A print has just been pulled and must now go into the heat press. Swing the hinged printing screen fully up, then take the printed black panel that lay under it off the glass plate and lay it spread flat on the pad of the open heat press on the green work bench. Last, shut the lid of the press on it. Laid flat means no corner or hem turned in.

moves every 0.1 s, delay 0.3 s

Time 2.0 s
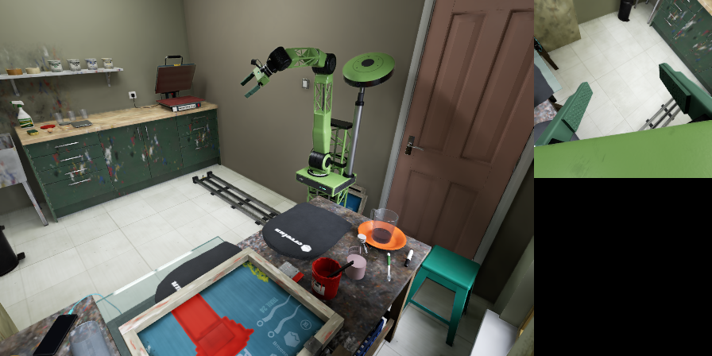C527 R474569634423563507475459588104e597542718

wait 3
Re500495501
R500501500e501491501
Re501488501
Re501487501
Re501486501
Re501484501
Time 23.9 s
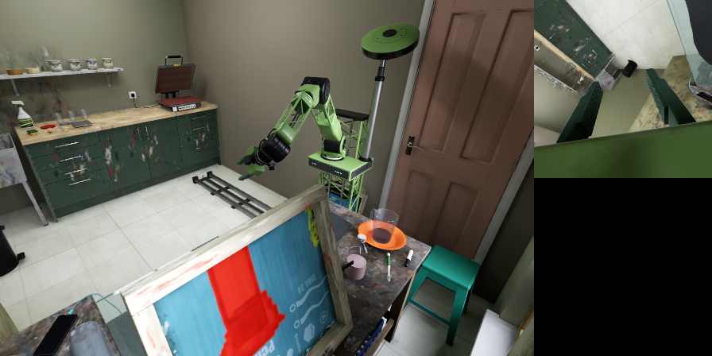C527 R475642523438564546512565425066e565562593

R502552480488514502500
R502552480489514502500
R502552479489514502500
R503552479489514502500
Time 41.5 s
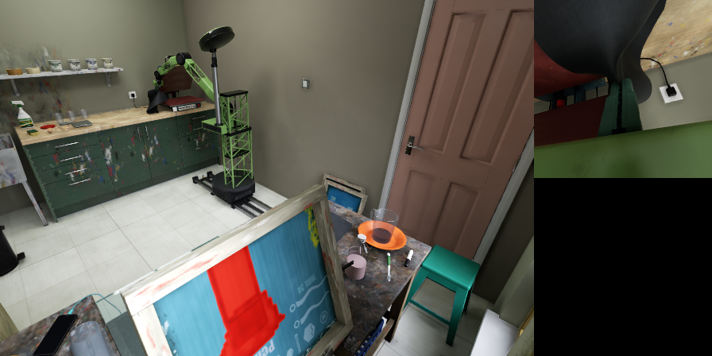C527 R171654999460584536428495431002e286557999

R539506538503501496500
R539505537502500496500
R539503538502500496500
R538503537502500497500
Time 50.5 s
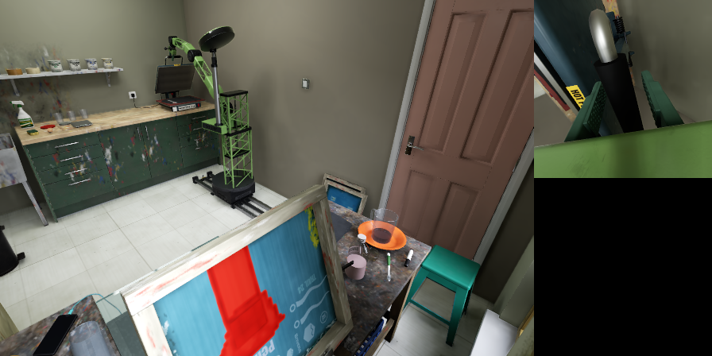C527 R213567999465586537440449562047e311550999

hold
hold
hold
hold
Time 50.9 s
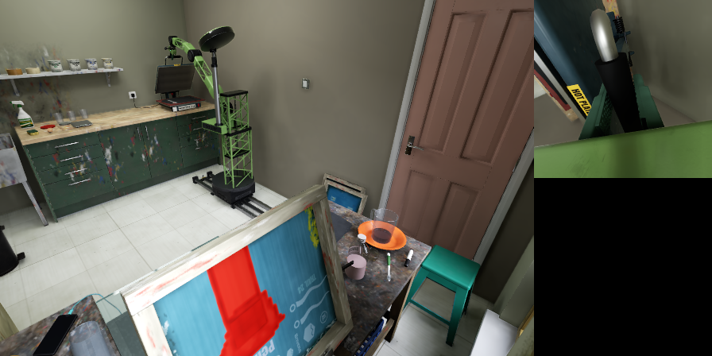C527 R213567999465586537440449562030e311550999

hold
R502504497501500501500
R506507494502500502500
R511512489503500504500
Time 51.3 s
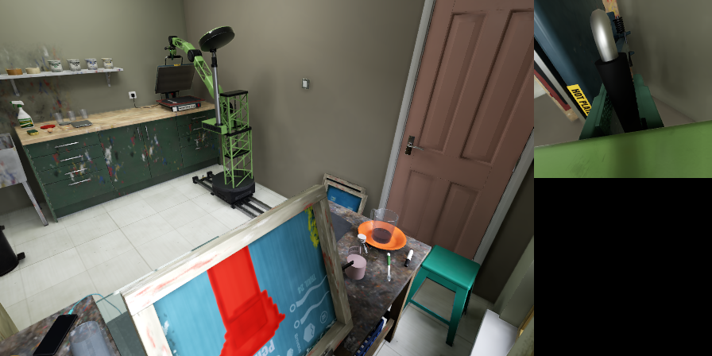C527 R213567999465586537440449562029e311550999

R514515486504500504500
R516518484505500505500
R517521482505500505500
R519525480506500506500
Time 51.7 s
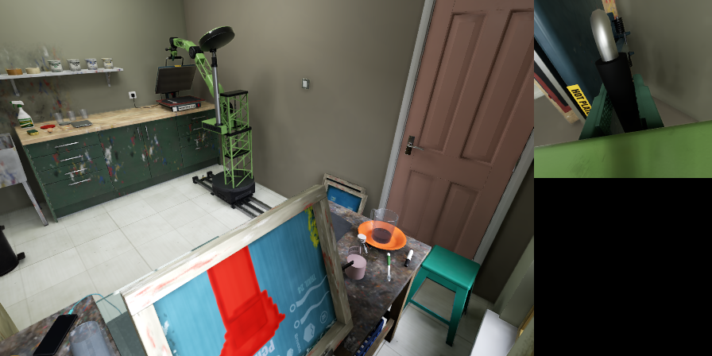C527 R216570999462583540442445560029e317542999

R521528478506500506500
R523533477507500507500
R524537475508500507500
R524541475508500508500
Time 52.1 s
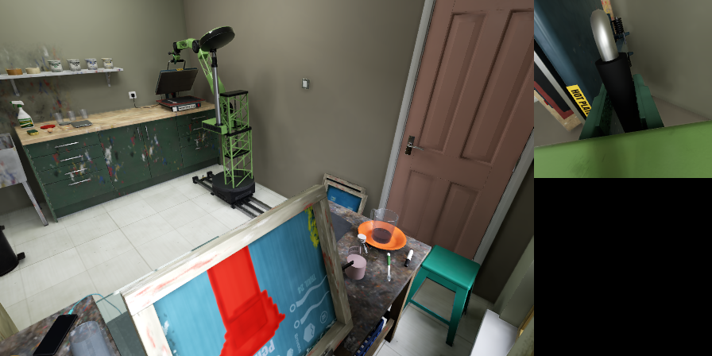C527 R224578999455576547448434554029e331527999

R523543476508500508500
R521544478507500507500
R519545480507500507500
R518546482507500507500
